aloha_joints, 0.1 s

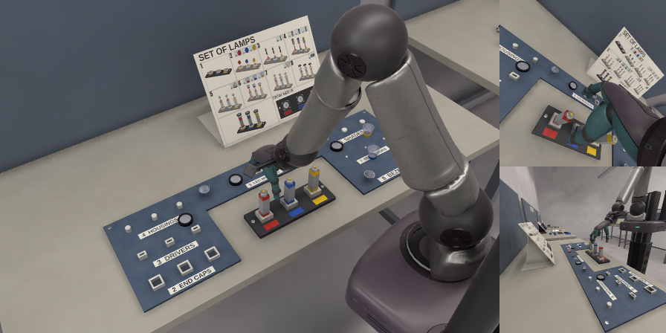R joints -33 32 -25 127 24 -13 2, 487 41 133, 3 -3 -100, 97 -22 4, 90, tips 15 -4 124, 24 101 125, 6 101 125, -10 40 66, -21 39 60. Torso joints 807. Camera -89 574 962, 55 -46 -70, -67 -75 -3
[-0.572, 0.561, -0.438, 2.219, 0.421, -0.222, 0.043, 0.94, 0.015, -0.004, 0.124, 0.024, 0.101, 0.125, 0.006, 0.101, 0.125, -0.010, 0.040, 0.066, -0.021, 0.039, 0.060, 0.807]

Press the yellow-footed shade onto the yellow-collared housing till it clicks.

[-0.243, 0.516, -0.274, 2.227, 0.190, -0.244, 0.069, 0.71, 0.015, 0.009, 0.124, 0.024, 0.089, 0.125, 0.006, 0.089, 0.125, -0.010, 0.041, 0.066, -0.021, 0.039, 0.060, 0.807]
